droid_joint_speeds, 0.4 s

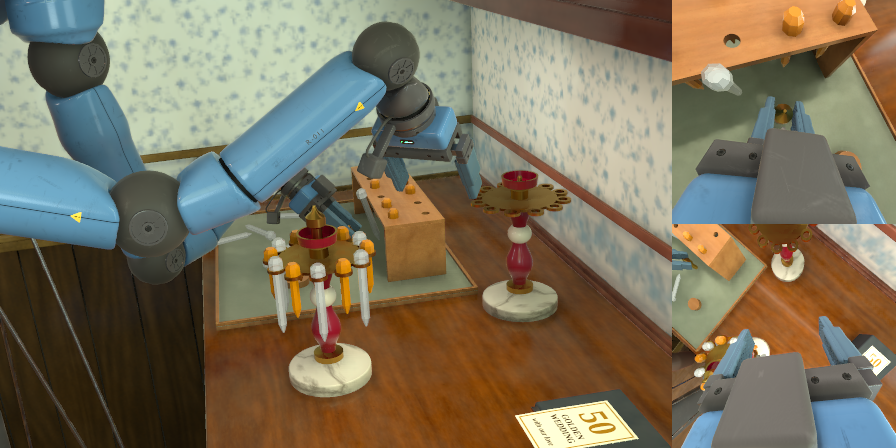R joints -34 63 61 24 -99 -39, 616 255 301, 8 54 -84, 99 -14 0, 94. L joints 77 9 104 46 -95 -63, 334 611 66, 74 2 -67, 3 -100 0, 27. Torso joints 633. Base. Camera 897 -709 637, -38 85 -36, 92 38 -8

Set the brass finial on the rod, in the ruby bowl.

[0.00, 0.00, -0.01, 0.00, 0.00, 0.00, 0.00, -0.11, 0.18, 0.27, 0.14, -0.40, 0.25, 0.88, 0.000, 0.000, 0.000, 0.000]
